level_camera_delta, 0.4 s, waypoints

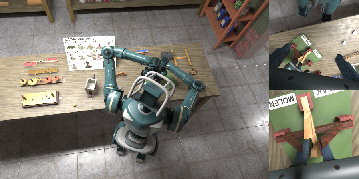R 312 1376 860, -1 100 0, -55 0 84, 28. L 194 1144 676, 0 100 0, -96 0 28, 110. Base. Camera 1472, 6 88 46, 100 -7 0

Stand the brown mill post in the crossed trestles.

R500428502500500499500 L500500500 B500500500
